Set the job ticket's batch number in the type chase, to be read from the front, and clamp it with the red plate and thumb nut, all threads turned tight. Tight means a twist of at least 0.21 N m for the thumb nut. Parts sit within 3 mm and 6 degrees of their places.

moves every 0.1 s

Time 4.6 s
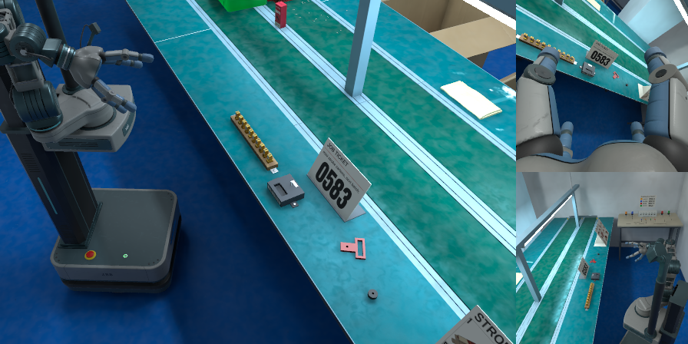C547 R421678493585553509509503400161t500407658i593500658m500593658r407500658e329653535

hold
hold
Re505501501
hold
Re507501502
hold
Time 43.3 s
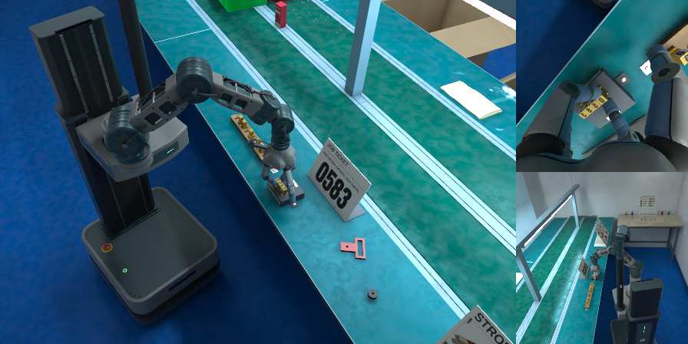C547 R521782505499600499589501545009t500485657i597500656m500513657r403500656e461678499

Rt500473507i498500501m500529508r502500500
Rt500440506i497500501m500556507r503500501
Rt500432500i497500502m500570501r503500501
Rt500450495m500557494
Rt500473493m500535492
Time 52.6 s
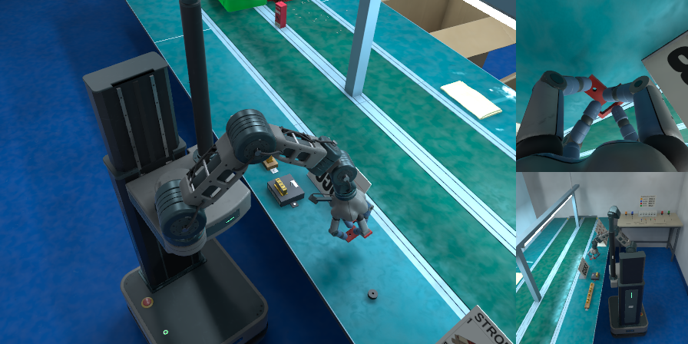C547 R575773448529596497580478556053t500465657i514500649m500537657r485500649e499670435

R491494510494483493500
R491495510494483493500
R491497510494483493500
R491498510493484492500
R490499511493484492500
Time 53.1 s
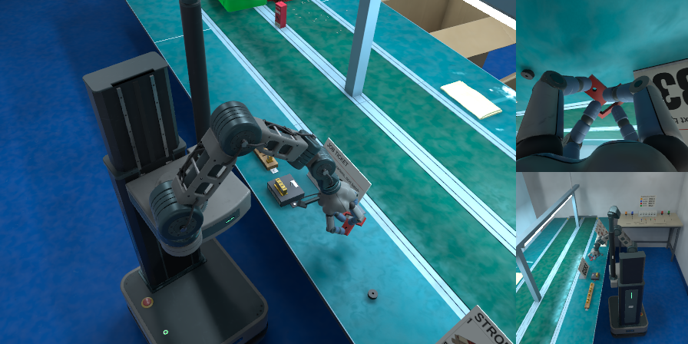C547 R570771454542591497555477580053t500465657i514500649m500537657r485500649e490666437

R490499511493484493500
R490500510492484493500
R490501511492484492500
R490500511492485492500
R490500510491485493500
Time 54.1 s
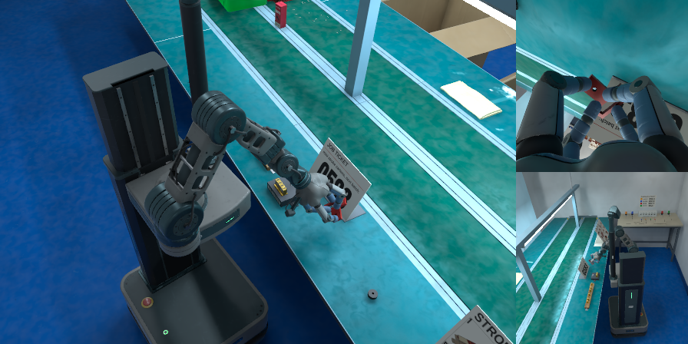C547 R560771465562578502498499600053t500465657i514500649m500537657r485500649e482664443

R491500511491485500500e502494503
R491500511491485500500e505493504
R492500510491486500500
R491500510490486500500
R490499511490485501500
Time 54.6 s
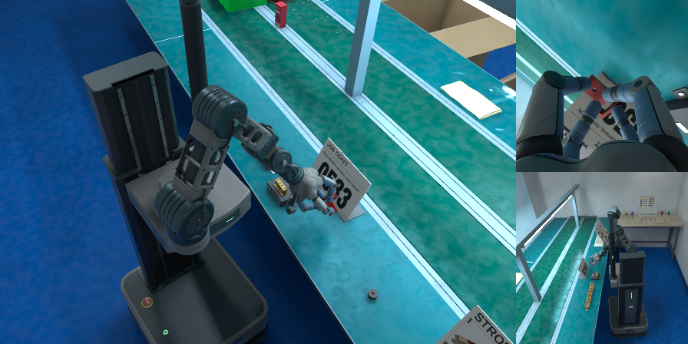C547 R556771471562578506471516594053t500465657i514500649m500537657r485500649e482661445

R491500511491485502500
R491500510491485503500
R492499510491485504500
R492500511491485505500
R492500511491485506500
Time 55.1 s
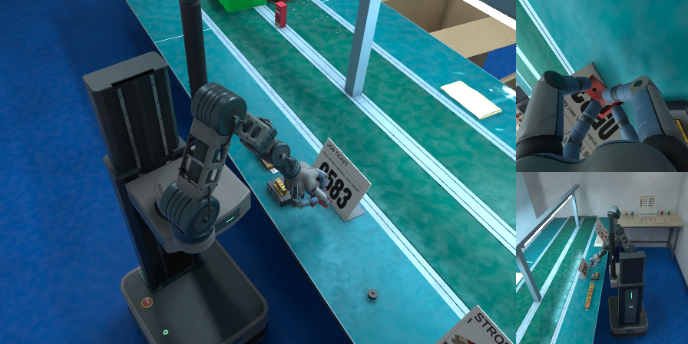C547 R551771477555583508445529578053t500465657i514500649m500537657r485500649e482659445

R492499511492485506500
R492499511492484507500
R491499511492484507500
R492500510492484507500
R492500511492484506500
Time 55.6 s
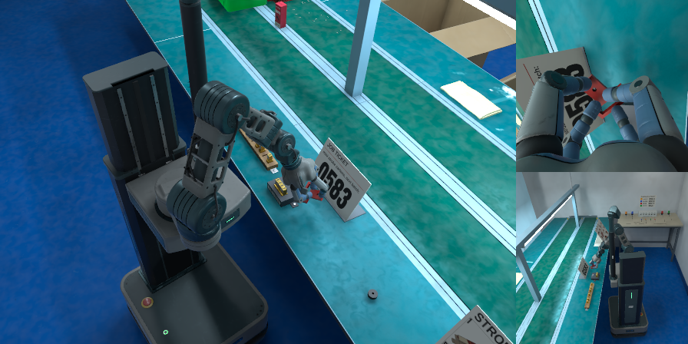C547 R546771482542590509422531554053t500465657i514500649m500537657r485500649e484658444

R492499511493483507500
R492499511493483507500
R492499511494483507500
R492500511494483506500
R492500511494483506500
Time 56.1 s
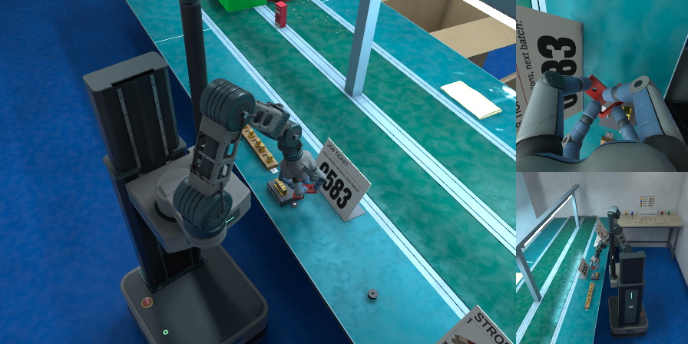C547 R541771488528596508406526522053t500465657i514500649m500537657r485500649e487658446

R491500511494483507500
R492499510495483507500
R492500511495483507500
R492500511495483507500
R492500511495482507500
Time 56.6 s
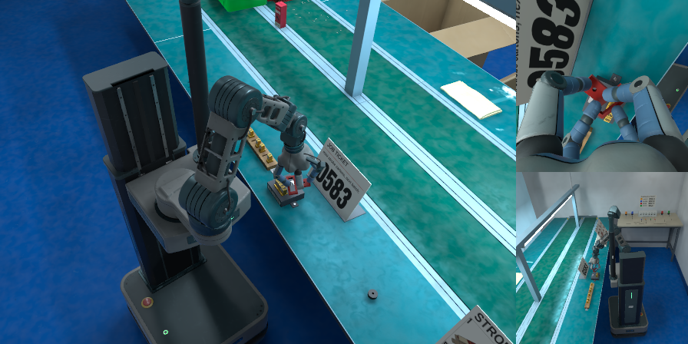C547 R536771494514599505402514489053t500465657i514500649m500537657r485500649e491659451

R492499511496482507500
R491500511497482507500
R491501511497483506500
R492502511497485505500
R491507512498491504500
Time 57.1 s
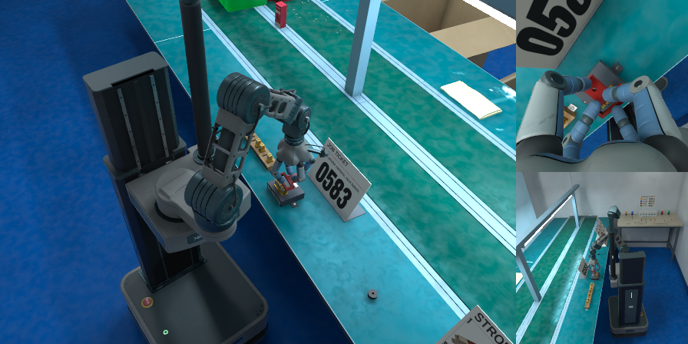C547 R531771500501600501409501458053t500465657i514500649m500537657r485500649e496660456

R491512511
R494509507500499500500
R497504502
hold
hold
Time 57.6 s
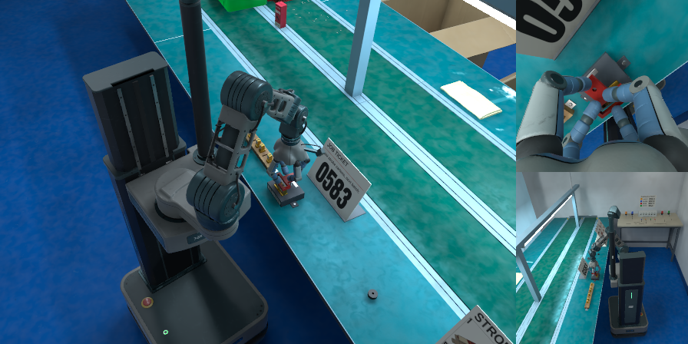C547 R529775503500600500411500455053t500465657i514500649m500537657r485500649e497662460

R500499500
hold
hold
R500499500
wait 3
R500502499
R500505498
R500505498
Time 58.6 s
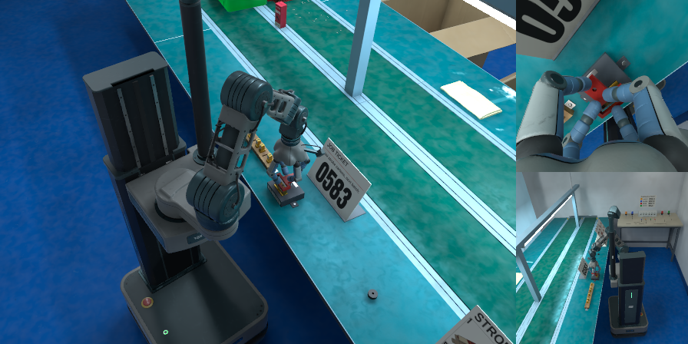C547 R529776503500600500411500455053t500465657i514500649m500537657r485500649e497662460

R500503500
R500503500
R500504500
hold
hold
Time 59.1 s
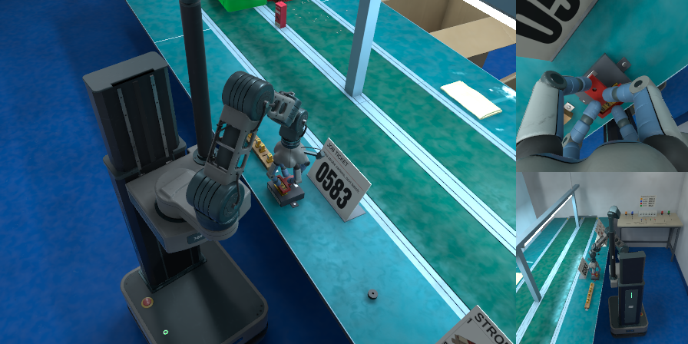C547 R529777502500600500411500455053t500465657i514500649m500537657r485500649e498662461

hold
R499502500
R499505500
R499508500
R500509500
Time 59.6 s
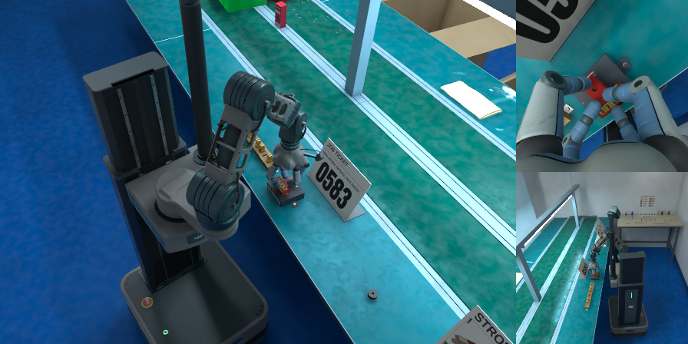C547 R528780502500600500411500455053t500465657i514500649m500537657r485500649e498663462

R500509500
R500508500e501505502
R501505500e500505500
R500503500
hold
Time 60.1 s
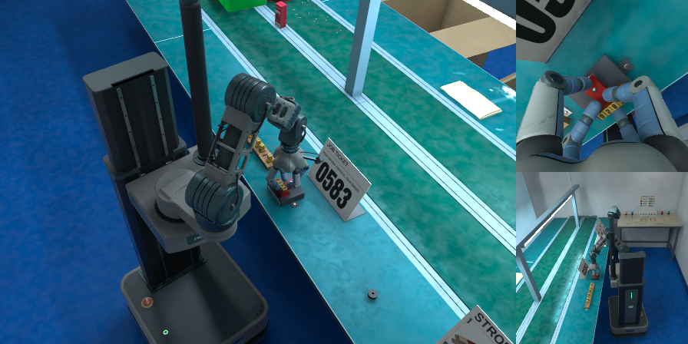C547 R528783502500600500411500455053t500465657i514500649m500537657r485500649e499665463

hold
hold
Rt500512496i504500502m500480493r496500502
Rt500501499i517500506m500493497r484500506
Rt500489501i531500508m500508500r469500508
Rt500484500i532500506m500514500r468500506
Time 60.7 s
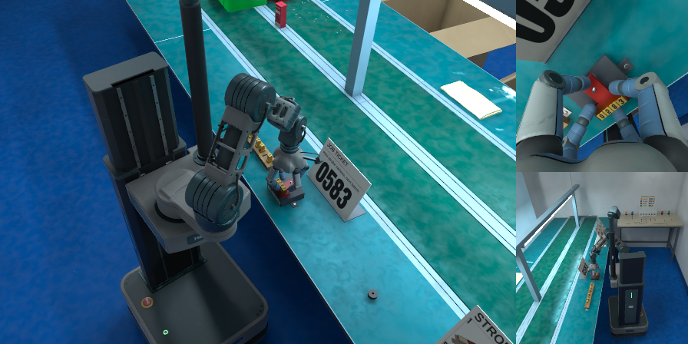C547 R528783502500600500411500455060t500460657i534500656m500539657r466500656e499665463

Rt500484501i523500503m500517501
Rt500492501m500511501
Rt500498500m500504500r495500500
hold
R501493499501503498500m500499500
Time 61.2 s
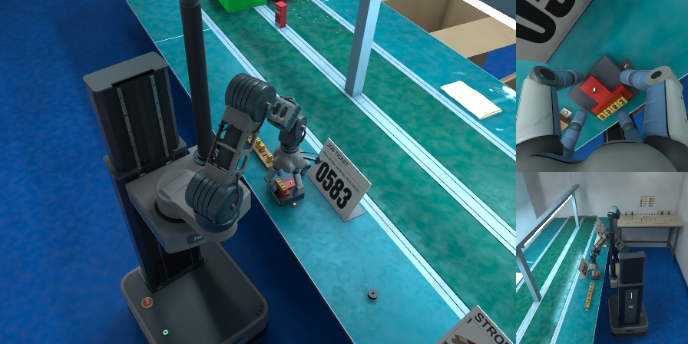C547 R529783502500600500411500455084t500449657i550500657m500552657r450500657e499665463

R501480497503506495500
R505475488505509491500
R513481474505512489500
R520489463505514488500
R522494458504514487500
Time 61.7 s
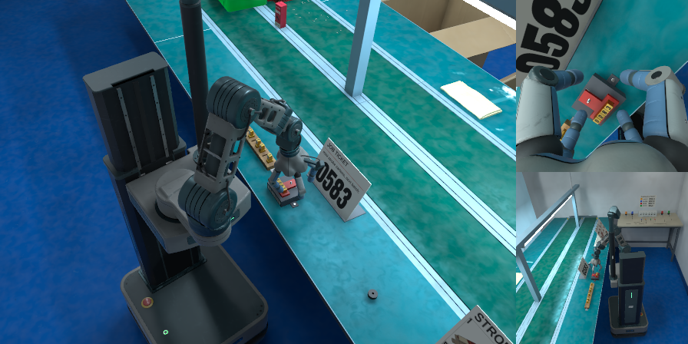C547 R536774491519598507405520475083t500449657i551500657m500551658r449500657e490659450

R523498457503514487500
R524500457503514487500
R525500456502515486500
R524500456501515486500
R524500457501514488500
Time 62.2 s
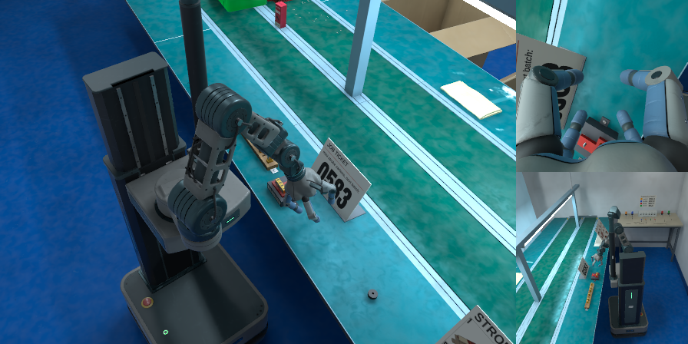C547 R549773468543590503410543501083t500449657i551500657m500551658r449500657e485658441

R525501456501514490500
R525500456501514495500
R525500457502514501500
R526500457502514506500
R526500456503514510500
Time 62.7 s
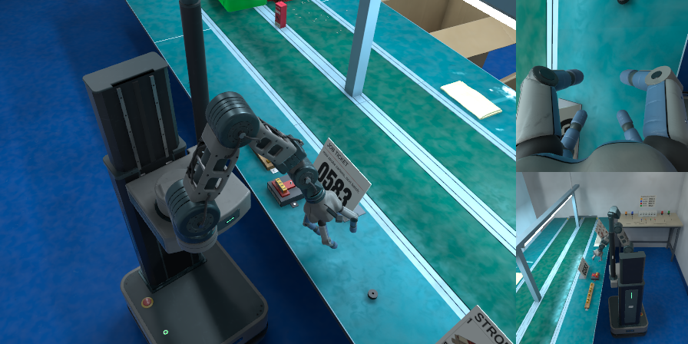C547 R563773444543590494413543525083t500449657i551500657m500551658r449500657e490659435

R527499456504514512500
R527499456505514513500
R527499457505514513500
R527499457505514512500e531517481
R526501457505514512500e533522480
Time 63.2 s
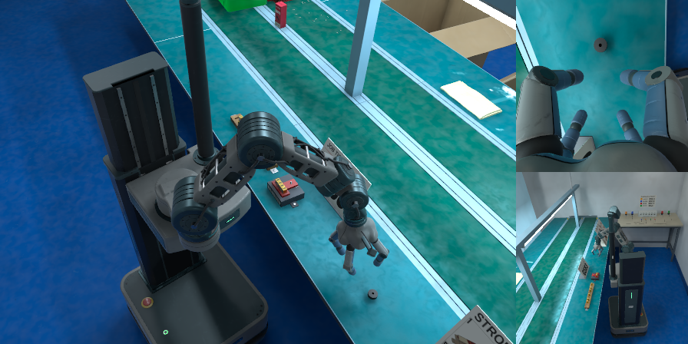C547 R577773421519598495416519551083t500449657i551500657m500551658r449500657e504666426

R525505457505514512500
R523512462505513511500
R519522469504511510500
R513528479503507507500
R507529491501503503500
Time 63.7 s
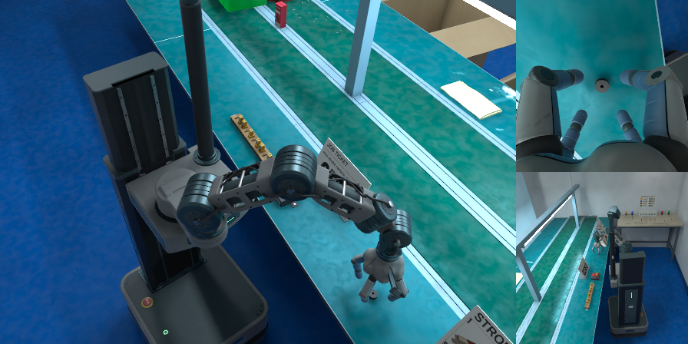C547 R586783405500600501425499567083t500449657i551500657m500551658r449500657e523681417

R502521498
hold
hold
R500500500
hold
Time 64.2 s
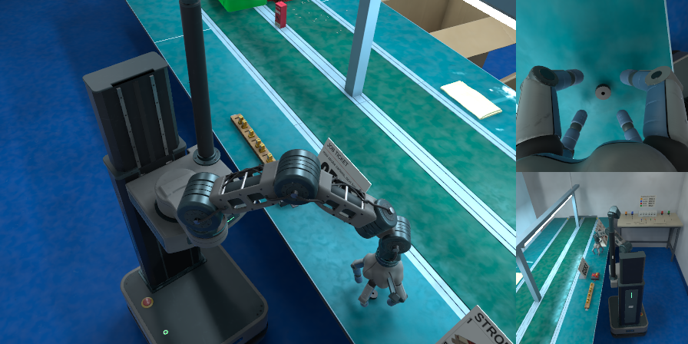C547 R586787405500600500425500567083t500449657i551500657m500551658r449500657e526684416

R499502500t500512500i488500500m500488500r512500500
R499505499
R499507499t500512500i488500500m500488500r512500500
R500507499t500512500i488500500m500488500r512500500
R499505500t500512500i488500500m500488500r511500500
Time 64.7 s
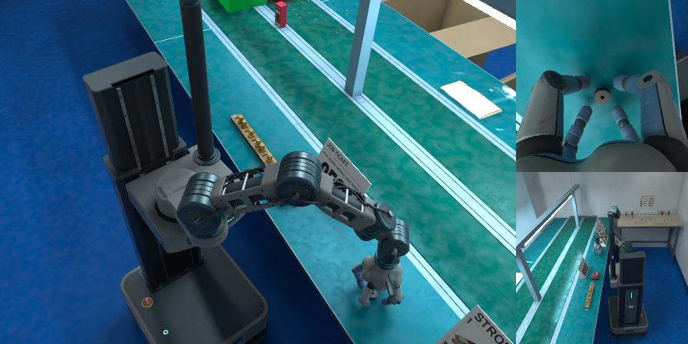C547 R586790404500600500425500567051t500466657i535500658m500536658r464500657e526685416

Rt500512500i488500500m500488500r512500500
R500500500t500512500i488500500m500487500r512500500
Rt500510500i489500500m500488500r512500500
Rt500505500i495500500m500494500r505500500
Rt500501500i498500500m500499500r505500500
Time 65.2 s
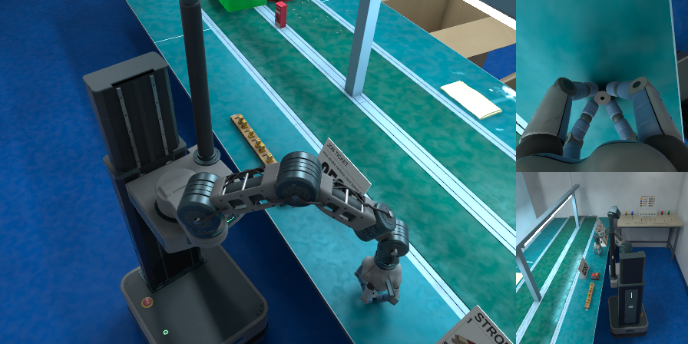C547 R586790404500600500425500567025t500479658i523500658m500523659r478500658e526686416

Rt500505497i493500496m500492496r505500497
Rt500509495i487500493m500486493r512500494
Ri486500493m500485493
hold
R500499500
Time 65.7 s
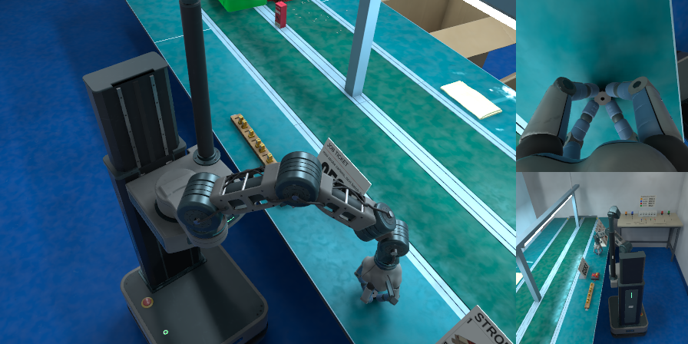C547 R586790405500600500425500567023t500480656i521500657m500522658r480500657e526686416

R500495500t500507497
R499488500
R499479501498497496500
R497472504496493492500
R492469513495489490500
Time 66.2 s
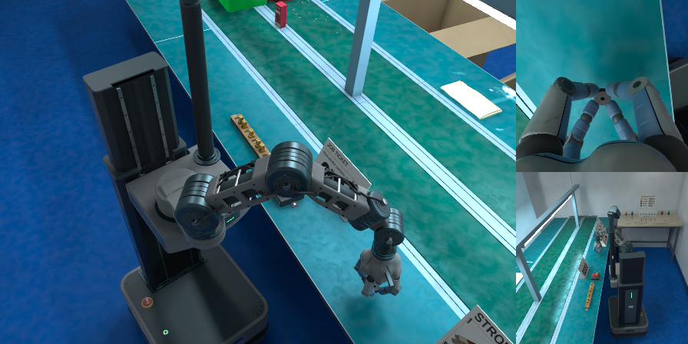C547 R585781406508600497421508561023t500480657i521500657m500522658r480500657e521679417

R486470523494487489500
R482479533494486488500
R478488539494486488500
R476496542494486488500
R476499543494486488500
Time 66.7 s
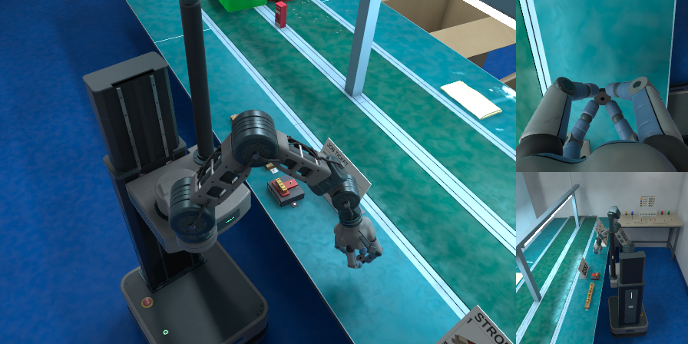C547 R575773425532594491413533537023t500480657i521500657m500522658r480500657e502665426

R476500543495486488500
R476500543495486489500
R476501544496486491500
R476501544497486494500e481497515
R477501543498487499500e485498513
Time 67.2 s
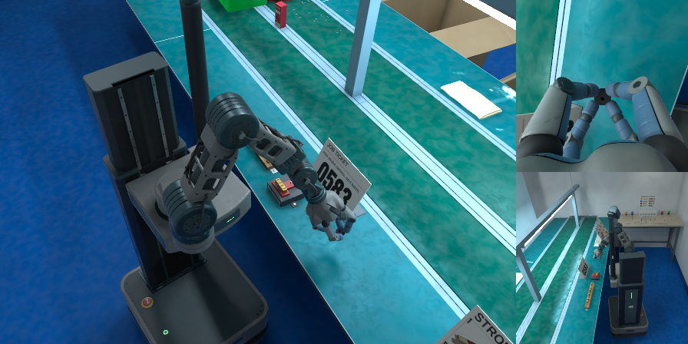C547 R563773448549587494414550512023t500480657i521500657m500522658r480500657e489660435

R477500542499487505500e493497511
R479500543499486510500
R479500544499485513500m501484492r511500494
R478499544499486514500t500509496i485500493m501482491r513500493
R479499544499486514500t500510496i483501492m501481490r515501493
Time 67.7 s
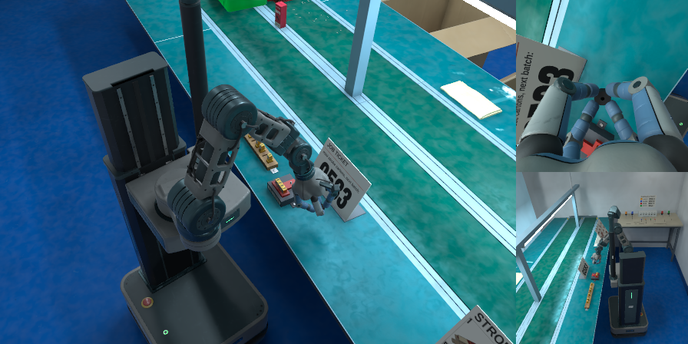C547 R550773471532595503406532488022t500480656i521500657m500521657r480500656e488659441

R479500544498485514500m501480490r515501493
R479500543498485514500m501480490
R479499544497486514500i482501491m501481490
R479500543497487514500t500509496i484501493m501482491r513501494
R480501541496489513500t500508496i486501493m501484492r511501494
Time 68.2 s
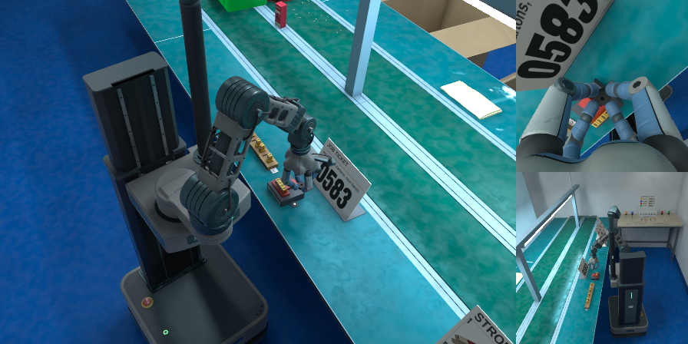C547 R538773494507600503408507462022t500480657i521500657m500521657r480500656e495660451

R482502537497491510500t500509496i484501493m501482491r513501494
R487508528498495506500t500508496i486501493m501484492r512501494
R491514517t500507497i488501494m501486493r510501495
R496511507m501486493
Rm501486493
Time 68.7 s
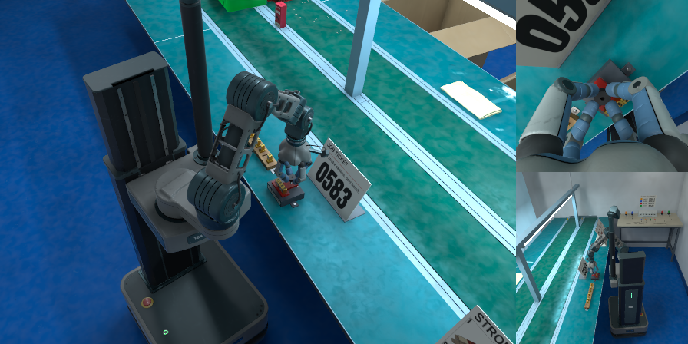C547 R533777504499600500410499456023t500480657i521500657m500521657r480500656e500664462

Rm501486493
R500499500
R499500500500499500500
R499501501500495500500
R499502501500492500500m501486493r510501496
R499502500500491499500m501486493
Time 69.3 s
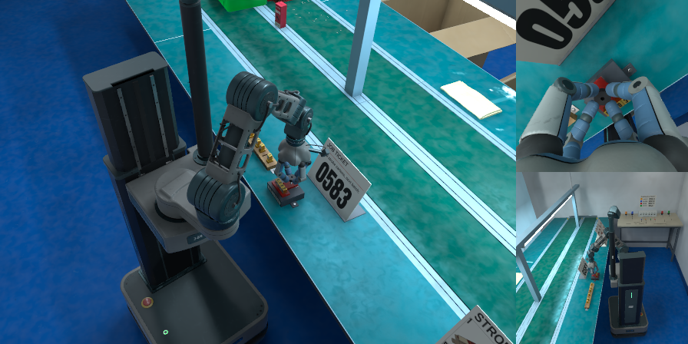C547 R532777505499600500413499451023t500480657i521500657m500521657r480500656e500664462

R499503500500491499500m501486493
R499504500500489500500m501486493
R500505500500486500500m501486493
R500503500500490500500t500508497i487501494m501485493r511501495
Rt500509496i485501493m501483492r513501494
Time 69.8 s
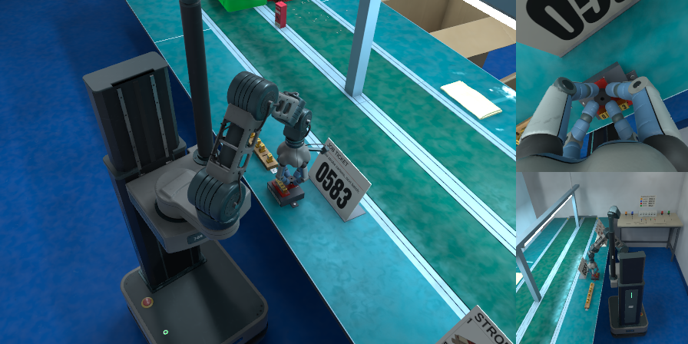C547 R532779505500600500424500435023t500480657i521500657m500521657r479500657e500664463

Rt500508497i487501494m501485493r511501495
Rt500507497i488501495m501486493r510501495
Rm501486493
R500501499m502486494
R500503499500503500500m502486493
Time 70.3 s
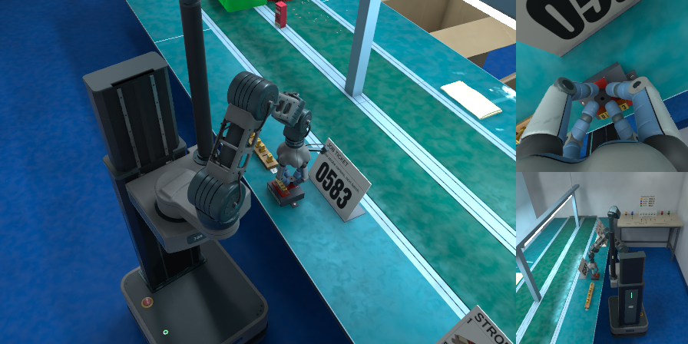C547 R532780505500600500424500435023t500480657i521500657m500521657r480500656e501664463

R500502500500522500500m502486493
R500501500500542500500m502486493e498502498
R500500500500551500500t500509496i486500493m502484492r512500494
R500500500500552500500i484500492m502482491r513500493
R500500500500553500500t500511495i482500491m502481490r515500493
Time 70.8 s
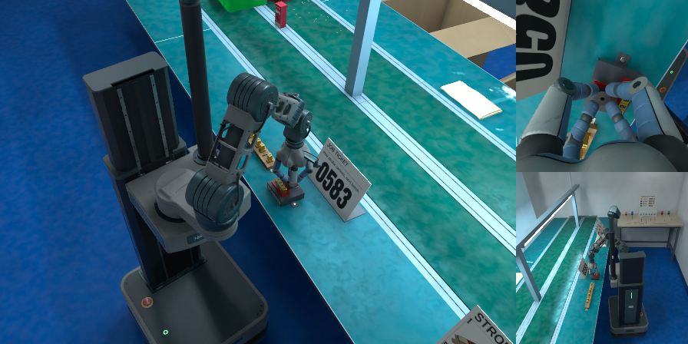C547 R532780505500600500400500508022t500480657i521500657m500521657r480500656e500665463

R500500500500553500500m502481490
R500500500500553500500m502481490
R500500500500553500500m502481490
R500500500500553500500m502481490
R500500500500553500500m502481490
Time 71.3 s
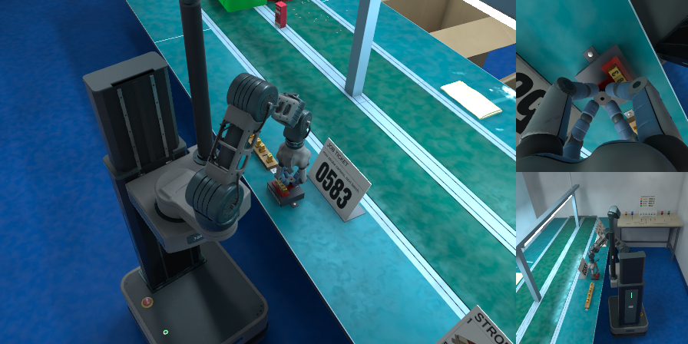C547 R532780504500600500451500587022t500480657i521500657m500521657r480500656e500665463

R500500501500553500500m502481490e498502498
R500500501500553500500m502481490
R500500501500553500500m502481491
R500500501501553500500m502481491
R500500501501553500500m502481491
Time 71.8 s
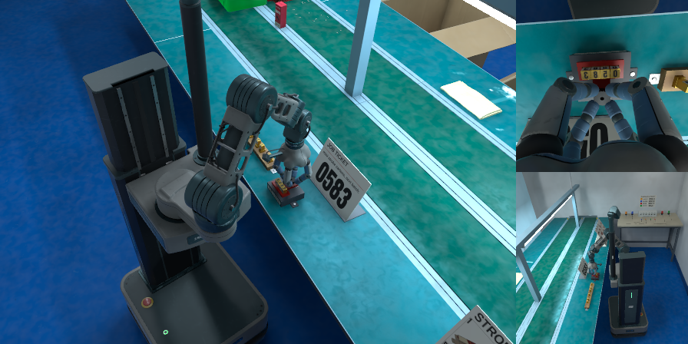C547 R532780504500600500545500589022t500480657i521500657m500521657r480500657e500666463

R501500501500553500500m502482491
R501500501500553500500m502481491
R501500501500553500500m502482491e498502498
R501500500501553500500m502482491
R501500500500553499500m502482491
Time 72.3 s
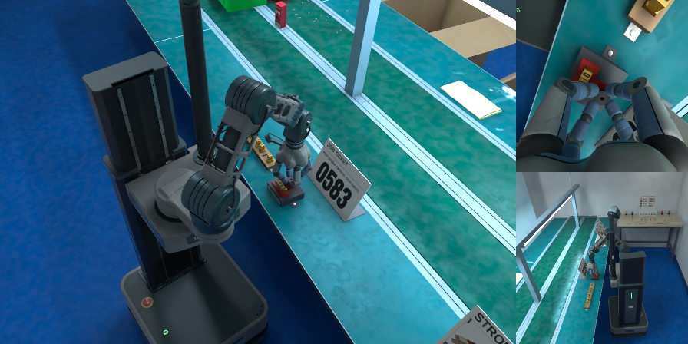C547 R532780504500600500599500512022t500480657i521500657m500521657r480500657e500667462

R501500501500553500500m502482491
R501500501500553500500m502482491
R501500500501553500500i483500492m502482491
R501500500500553499500m502482491
R501500500500553499500m502482491e496504498
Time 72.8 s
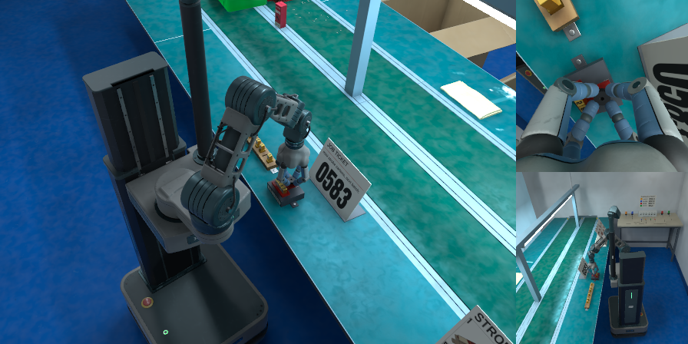C547 R532780505500600500566500425022t500480657i520500657m500521657r479500657e499667462

R501500500500553500500m502482491
R501500500500553500500m502481491
R501500500500553500500m502481490
R500500500500554499500m502481490
R500500500500550499500m502481490
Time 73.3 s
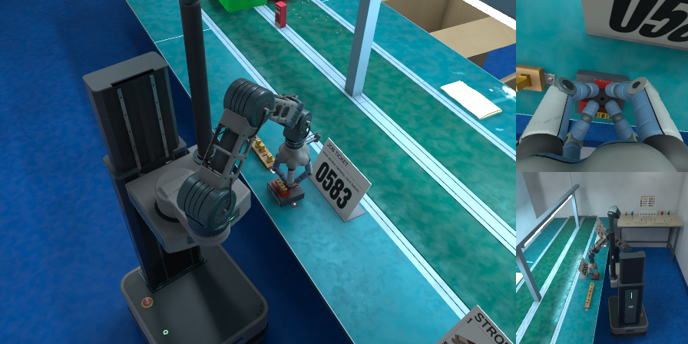C547 R532780505500600500474500403022t500480657i521500657m500521657r480500657e498668462

R500500500500531500500i483500491m502481490
R500500500500512500500m502481490
Rt500509496i486500493m502484492r512500494
Rt500507497i488500495m502486494r510500496
R500499500500499500500t500506498i491500496m501490495r507500497
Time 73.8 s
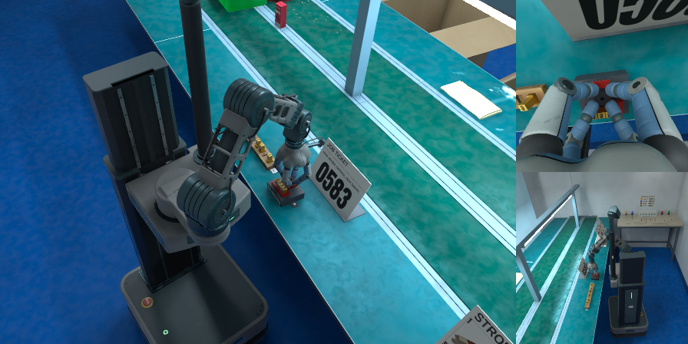C547 R532780505500600500457500410022t500480657i521500657m500521657r479500657e498668462

R500496500500496500500t500502499i497500499m500496499r503500499
R500493499500490500500t500499500i501500500m500501500r499500500
R500493499500473500500t500497500i503500500m500503500r497500500
R500495500500456500500
R500499500500447500500t500497500r498500500
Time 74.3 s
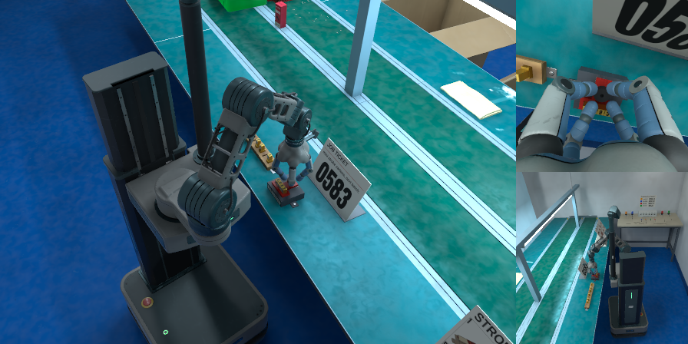C547 R532778505500600500503500400028t500477657i524500657m500524658r477500657e498667461

R500500500500446500500r499500500
R500500500500446500500i501500500r499500500
R500501500500448500500t500499500
R500504500500460500500
R500507500500474500500
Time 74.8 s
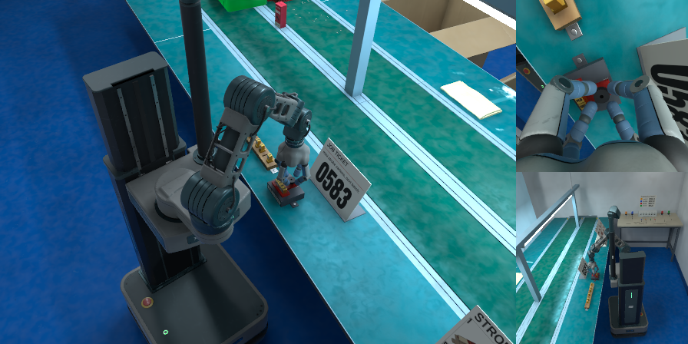C547 R532779505500600500578500437031t500475657i525500658m500525658r476500657e499666461

R500506500500487500500
hold
hold
hold
R500499500500502500500t500504500i495500500m500495500r504500500
R500499499500506500500
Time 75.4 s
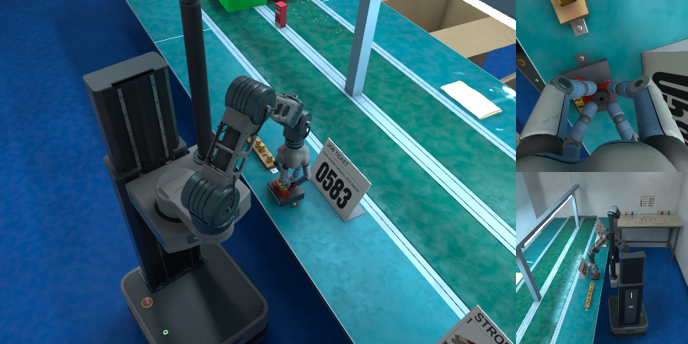C547 R532780505500600500582500442029t500476657i524500658m500524658r476500657e499667462

R500500500500521500500t500505500i495500500m500495500r504500500
R500500500500535500500t500499500i495500500r499500500e498504499
R500500500500542500500t500504498i493500497m500493497r506500497
R500500500500543500500t500508496i487500494m500486493r514500494
R500501500500544501500t500513494i482500490m500481490r519500491
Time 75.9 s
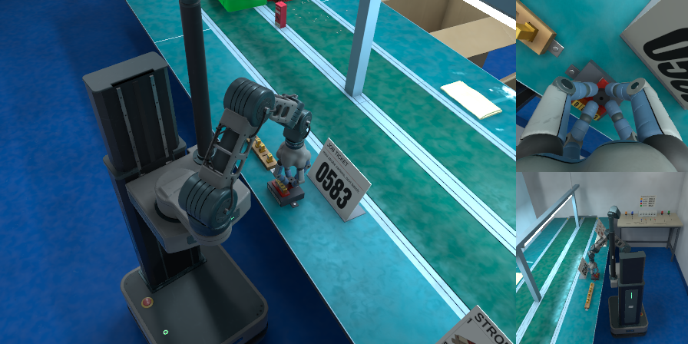C547 R532780505500600500535500406023t500479657i520500658m500520658r478500657e499668462

R499500500500541500500
R499500500500526500500t500511495
hold
hold
hold
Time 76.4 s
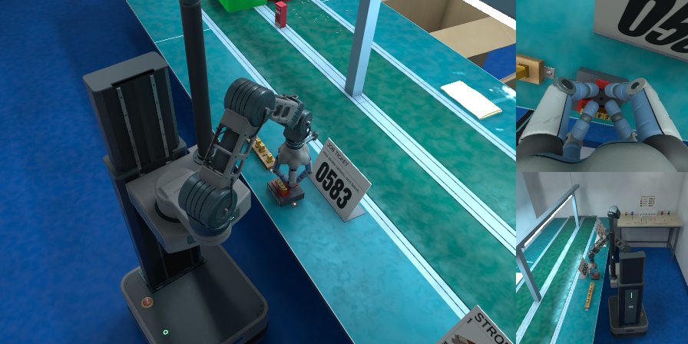C547 R532780504500600500496500400022t500479657i519500657m500520657r479500657e499668462

R500496500500496500500t500505498i491500496m500491496r509500496
R500493500500490500500t500499500i499500500m500499500r499500500
R500492500500474500500t500498500i502500500m500502500r498500500
R500493500500458500500t500497500i503500500m500503500r497500500
R499499500500450500500t500498500i504500500m500504500r498500500
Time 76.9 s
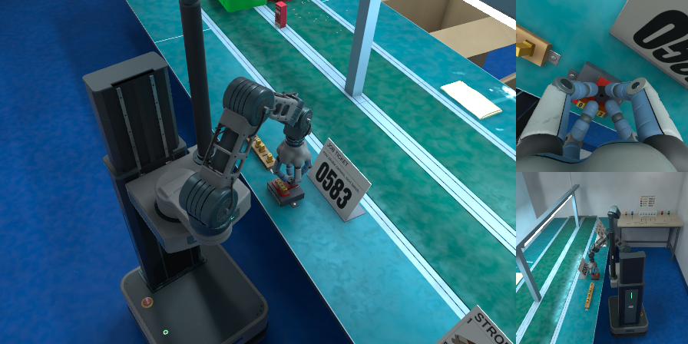C547 R532778505500600500533500405025t500477657i521500657m500521658r477500657e498666461

R500501500500448500500i504500500m500504500r498500500
R500500500500447500500t500499500
R500500500500448500500
R500500500500448500500t500499501
R500500500500448500500
